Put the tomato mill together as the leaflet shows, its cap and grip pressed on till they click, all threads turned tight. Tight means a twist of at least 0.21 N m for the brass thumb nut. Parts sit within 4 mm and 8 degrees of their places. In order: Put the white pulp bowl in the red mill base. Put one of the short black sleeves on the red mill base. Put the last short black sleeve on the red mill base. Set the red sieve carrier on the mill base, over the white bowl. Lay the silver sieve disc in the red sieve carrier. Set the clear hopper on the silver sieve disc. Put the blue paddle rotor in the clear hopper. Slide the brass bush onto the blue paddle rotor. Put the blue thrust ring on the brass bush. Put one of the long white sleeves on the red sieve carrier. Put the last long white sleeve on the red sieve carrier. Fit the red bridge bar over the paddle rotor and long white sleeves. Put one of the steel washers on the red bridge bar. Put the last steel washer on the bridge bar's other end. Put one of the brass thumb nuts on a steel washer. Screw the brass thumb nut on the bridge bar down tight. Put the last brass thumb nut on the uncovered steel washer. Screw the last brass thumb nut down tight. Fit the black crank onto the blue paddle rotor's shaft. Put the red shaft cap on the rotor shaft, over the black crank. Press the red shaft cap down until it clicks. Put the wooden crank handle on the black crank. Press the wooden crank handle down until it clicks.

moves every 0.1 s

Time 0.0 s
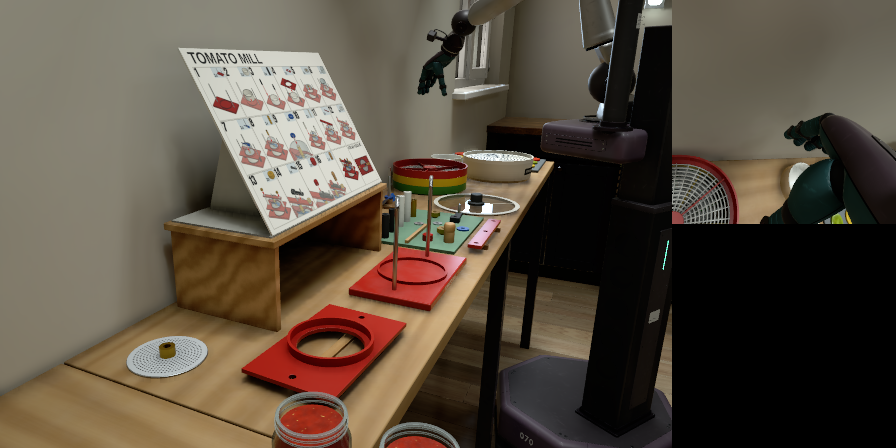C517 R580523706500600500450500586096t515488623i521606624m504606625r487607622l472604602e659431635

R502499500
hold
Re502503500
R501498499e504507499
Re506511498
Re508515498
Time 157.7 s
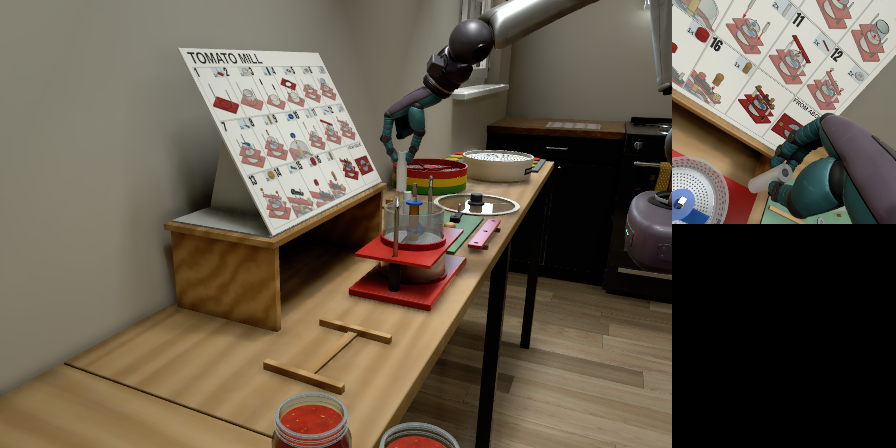C517 R532542506500600500413500549011t515534624i524560625m506561625r490542556l478542551e638452503

R488475439500498500500t502511497
R489476438
R490477438499498500500
R492479438499498500500
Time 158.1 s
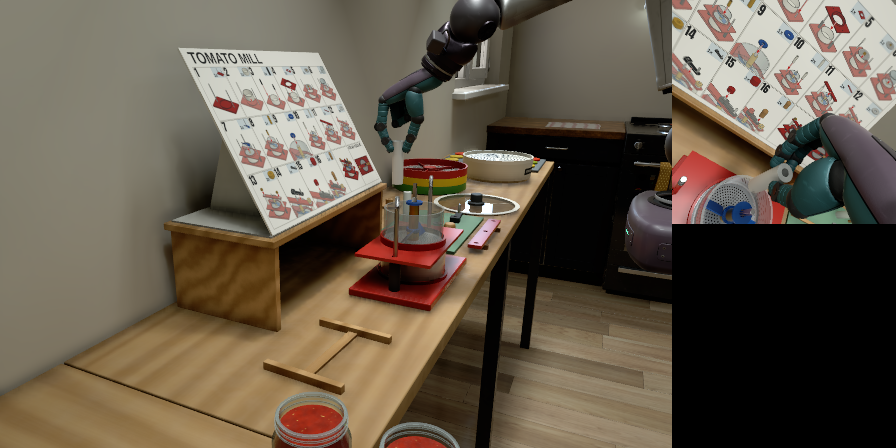C517 R527534485500600500412500547011t515534624i524560625m506561625r490543556l478542551e634452498

R494483440499498500500e483504491
R496491447500498500500e482505493
R497499458
R499502474
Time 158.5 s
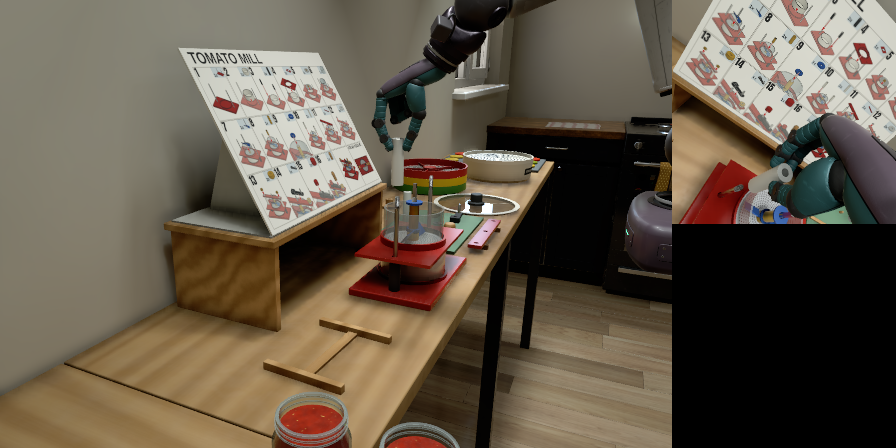C517 R525532468500600500411500546011t515534624i524560625m506561625r490543556l478542551e628453495

hold
hold
hold
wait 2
Rt503510497
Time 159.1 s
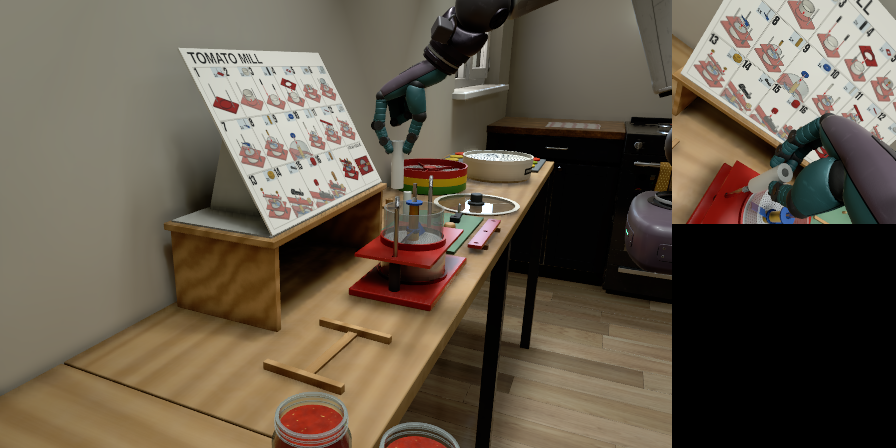C517 R525532466500600500411500546011t515534624i524560625m506561625r490543556l478542551e627453495

R502499501
hold
hold
R502499501
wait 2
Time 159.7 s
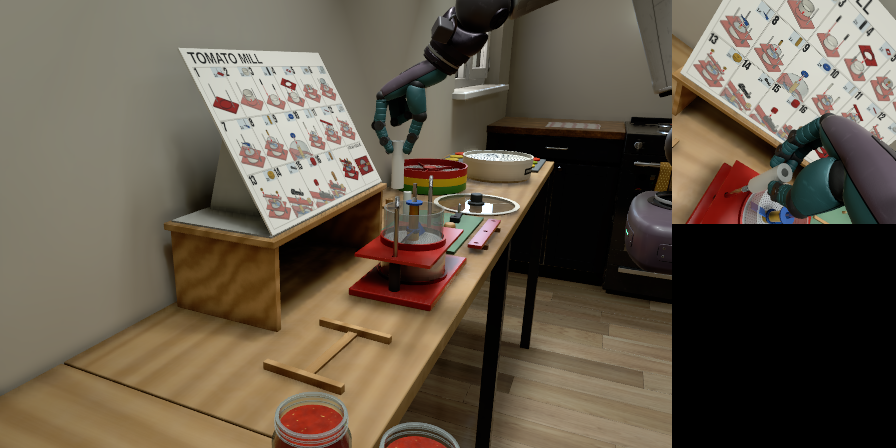C517 R525532466500600500411500546011t515534624i524560625m506561625r490543556l478542551e627453495

R502500501
R502503500500500501500
R502505500499500502500
R502506500
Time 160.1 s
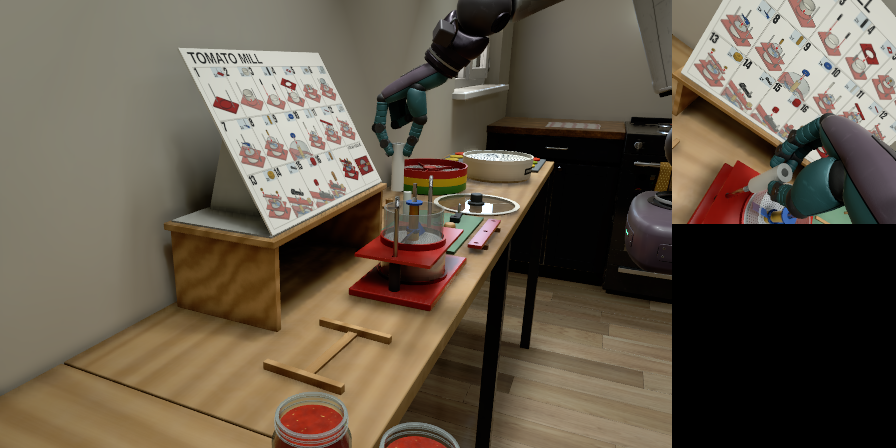C517 R525534466499600500411499545011t515534624i524560625m506561625r490543556l478542551e627453495

R502506501
R502507501
R502507501
R502506501
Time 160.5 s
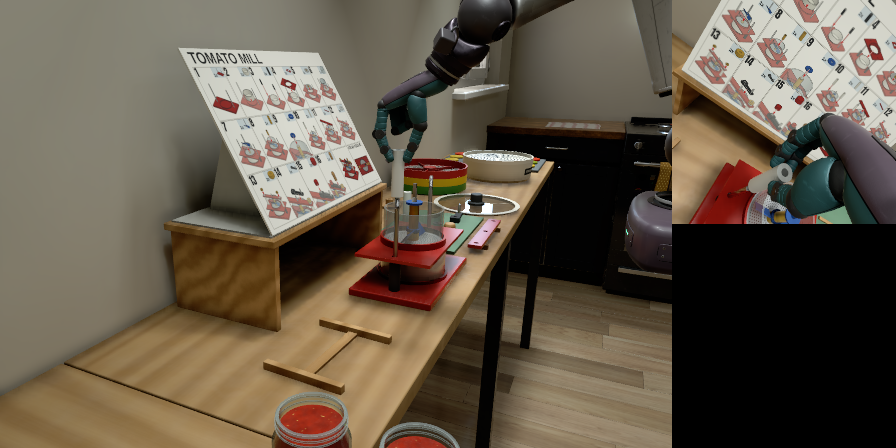C517 R526536466498600499411499545011t515534624i524560625m506561625r490543556l478542551e627453495

R502504501
hold
hold
hold
R501512500
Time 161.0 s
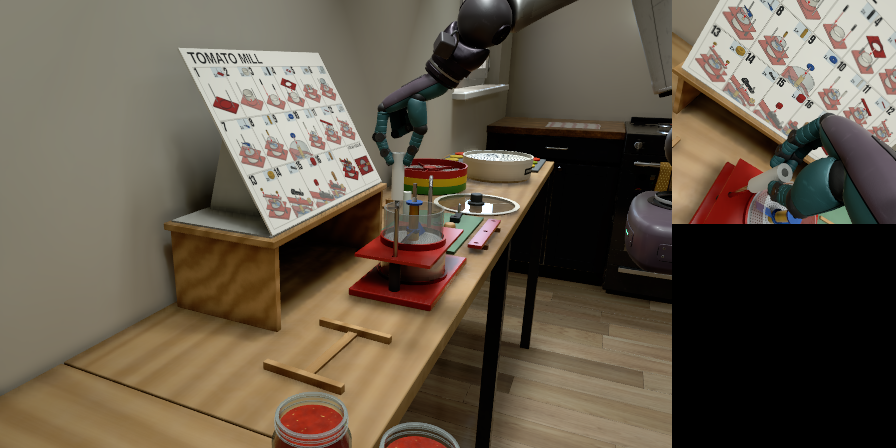C517 R526537466498600499411499546011t515534624i524560625m506561625r490543556l478542551e626454495

R501525500
R501537500
R501540501e480509503
R502540501e480510503
